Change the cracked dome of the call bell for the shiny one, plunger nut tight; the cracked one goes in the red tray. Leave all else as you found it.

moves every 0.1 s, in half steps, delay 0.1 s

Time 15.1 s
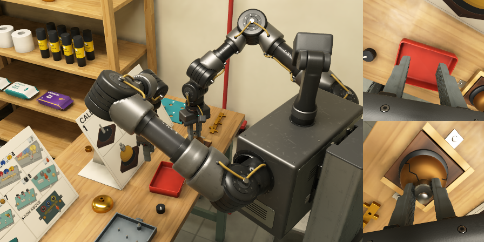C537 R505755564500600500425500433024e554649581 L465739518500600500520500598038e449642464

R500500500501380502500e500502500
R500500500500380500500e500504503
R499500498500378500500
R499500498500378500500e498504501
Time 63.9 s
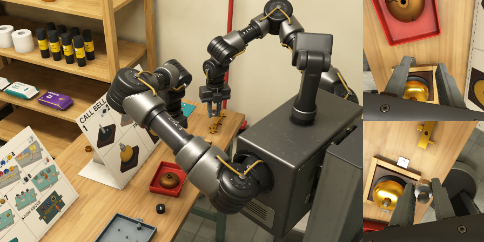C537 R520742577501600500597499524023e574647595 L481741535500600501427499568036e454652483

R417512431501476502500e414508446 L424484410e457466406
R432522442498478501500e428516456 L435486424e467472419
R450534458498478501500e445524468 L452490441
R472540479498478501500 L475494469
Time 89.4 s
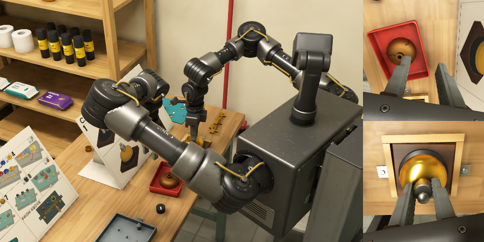C537 R505755564500600500534500594024e556664590 L466738518500600500427500568036e446647464

R500500500500516500500
hold
R500500500500492500500
R500500500500456500500
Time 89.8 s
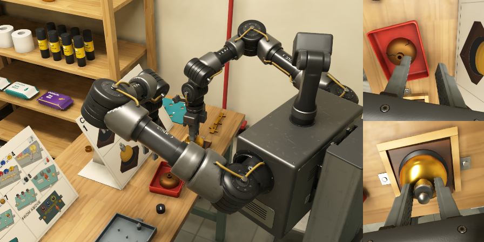C537 R505755564500600500540500592031e556664590 L466738518500600500427500568036e445647464

R502498499500414500500e498476488
R500498500500390500500
R500498500500384500500
R500500500500384500500
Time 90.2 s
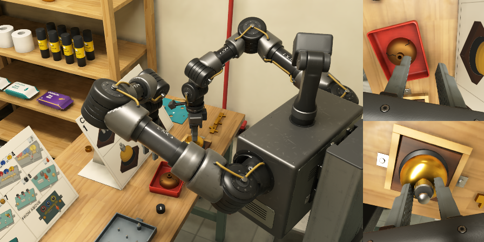C537 R505755564500600500474500597031e555660588 L466738518500600500427500568036e446648464

R500500500500382500500e496476485
R500500500500384500500
R500498500500384500500
R502500499500382500500e497476484
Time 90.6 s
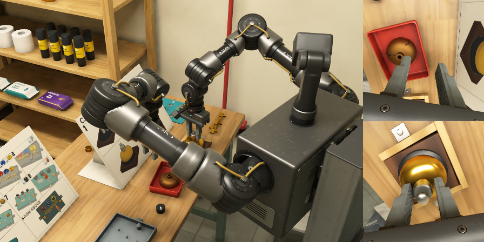C537 R505755564500600500412500548031e555656586 L466738518500600500427500568036e446647464

R500500500501382502500
R500500500501384502500
R500498500500384500500
R502500499502384499500
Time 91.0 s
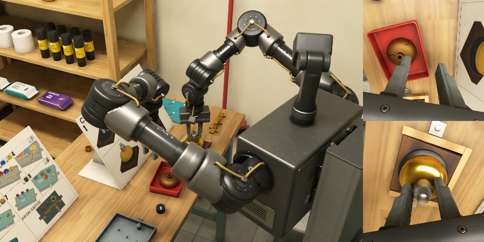C537 R505755564499600500402500480031e554652583 L466738518500600500427500568036e446648464

R500500500500384500500e498490491
R500500500500382500500
R500500500500382500500e501502502
R501500502500384500500
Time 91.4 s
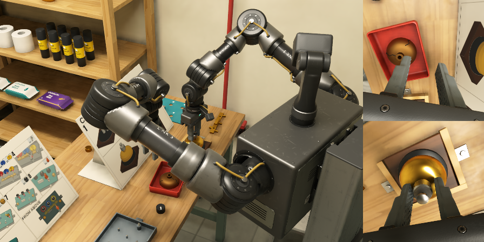C537 R505755564500600500447500415031e554649581 L466738518500600500427500568036e446648464

R501500502500386500500e501504504
R500498500500384500500
R502500499500384500500e501506504
R500500500500382500500
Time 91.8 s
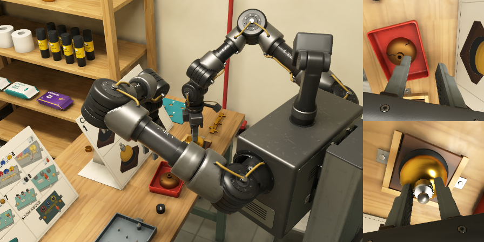C537 R505755564500600500533500406031e554649581 L466738518500600500427500568036e446648464

R500500500500382500500e500504503
R500498500500384500500e499498498
R502500499500384500500e499498498
R500500500502382499500e499500498
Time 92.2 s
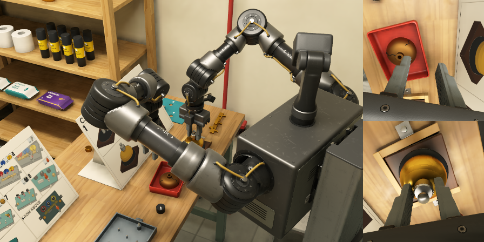C537 R505755564500600500591500458031e554649581 L466738518500600500427500568036e446647464

R500500500502390499500
R500500500500430500500
R500500500500470500500
hold
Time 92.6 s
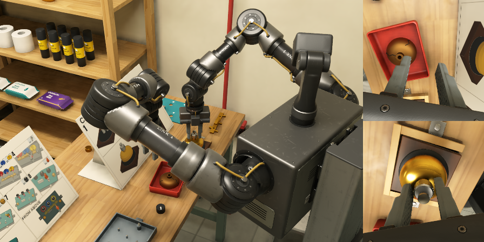C537 R505755564500600500600500509031e554649580 L466738518500600500427500568036e446648464

R500498500500500500469
hold
hold
hold
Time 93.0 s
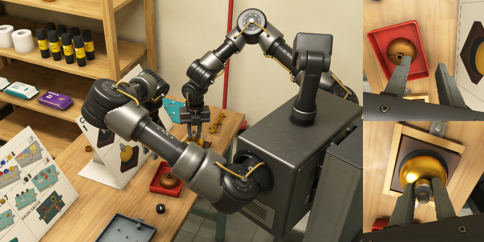C537 R505755564500600501600500509024e554649580 L466738518500600500427500568036e446648464

hold
hold
R499500498500542500500
R499500498500584500500
R500500500500608500500
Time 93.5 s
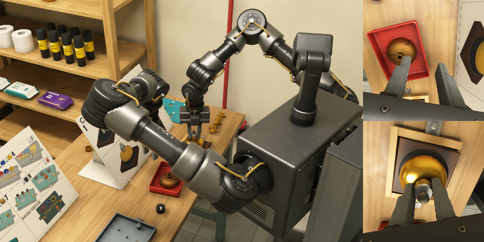C537 R505755564500600501598500482024e554650582 L466738518500600500427500568036e446648464

R500500500498612501500
R500500500500612503500
R499500498501612502500
R499500498501610502500e502518512
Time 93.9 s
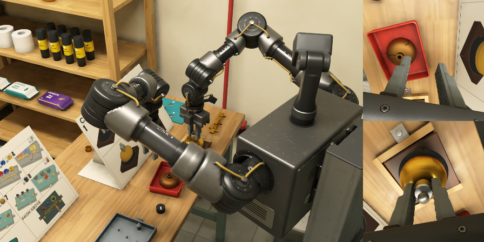C537 R505755564500600500559500419024e555655585 L466738518500600500427500568036e446648464

R500500500501610502500
R500500500501610502500
R500500500501612502500
R500500500501610502500
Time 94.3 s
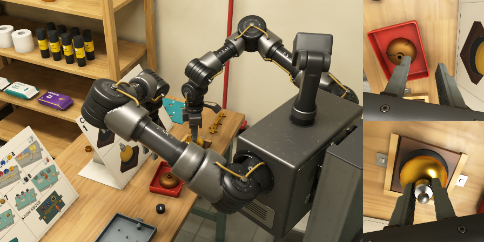C537 R505755564500600500496500400024e555658587 L466738518500600500427500568036e446647464

R500500500500612500500e502518509
R500500500500610500500
R500500500500610500500
R500500500500610500500e500506503
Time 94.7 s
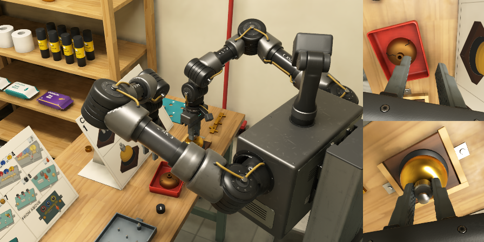C537 R505755564500600500422500438024e556664590 L466738518500600500427500568036e446648464

R500500500500610500500e499496498
R500500500500610500500
R500500500501612502500e501502502
R500500500501612502500e500494497
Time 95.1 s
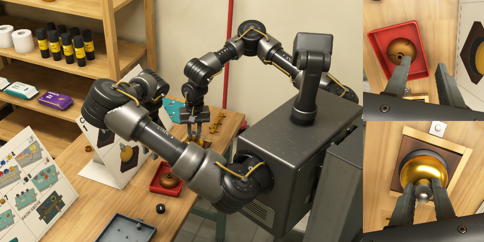C537 R505755564500600500400500500024e556664590 L466738518500600500427500568036e445647464

R500500500500610500500
R500500500500610500500e500498500
R500500500501608502500e500498500
R500500500501592502500
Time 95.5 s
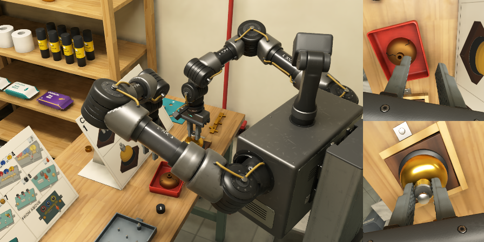C537 R505755564500600500434500575024e555663590 L466738518500600500427500568036e445647464

R500500500500570500500
R500500500500542500500
hold
hold
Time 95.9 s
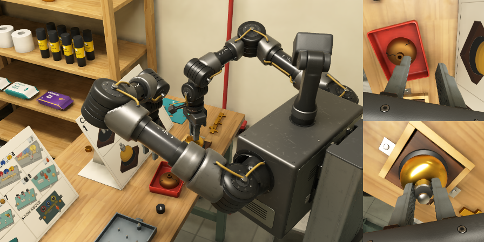C537 R505755564500600500462500592024e555665591 L466738518500600500427500568036e446647464

hold
R500500500501526502500e499482493
R500500500501552502500
R500500500500566500500e502494499
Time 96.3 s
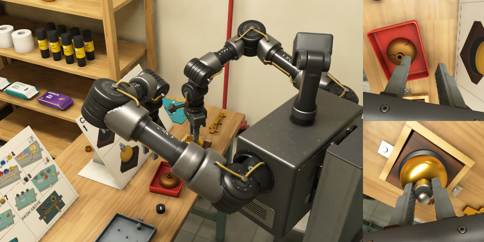C537 R505755564500600501471499596024e555664590 L466738518500600500427500568036e445647464

R500500500498568501500
R500500500500568500500
R500500500500564500520
R500500500500544500500
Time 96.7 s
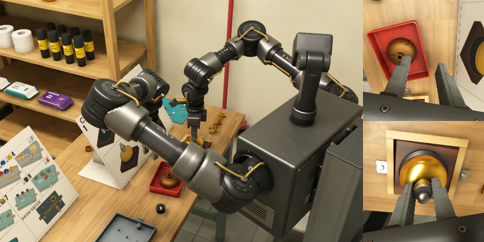C537 R505755564500600500520500598025e556665590 L466738518500600500427500568036e446648464

hold
hold
hold
hold
R499480498500496500526e504470492
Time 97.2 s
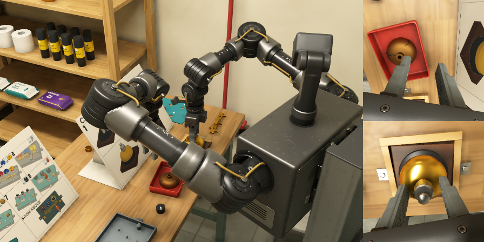C537 R505755564500600500529500596044e556666591 L466738518500600500427500568036e446648464

R502456499500490500500e509444485
R504430499500486500500e517432486
R513420500500486500500e525438493
R534420503500486500500e542442504
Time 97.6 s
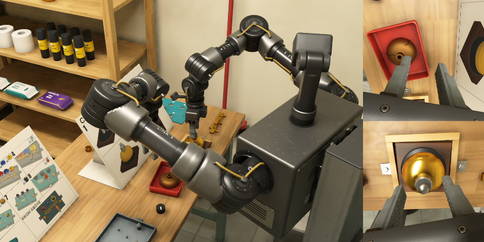C537 R505746564500600500522500597067e559654589 L466738518500600500427500568036e446647464

R558430507500488500500e558444514
R577444509500488500500e572438516
R584454508499488498500e576444518
R578466506499486498500e568462517
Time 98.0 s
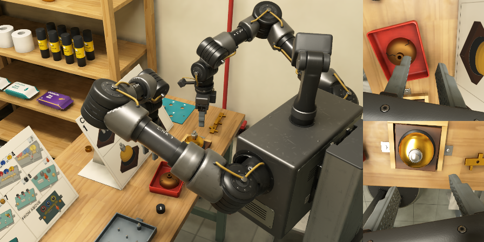C537 R515734565499600501515499599070e568645591 L466738518500600500427500568036e446647464

R558476504499488498500
R531488503500492500500
hold
hold
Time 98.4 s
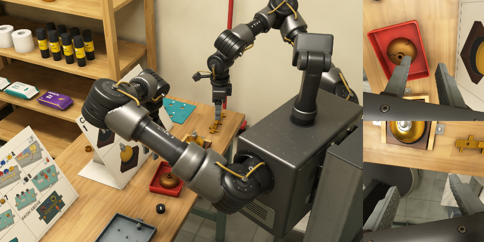C537 R527728566499600500507500600070e580640594 L466738518500600500427500568036e446648464

hold
hold
hold
hold
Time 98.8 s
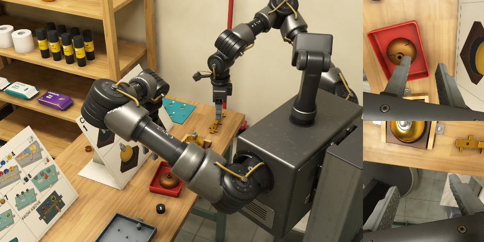C537 R527728566499600500507500600070e579640594 L466738518500600500427500568036e446647464

hold
hold
hold
hold
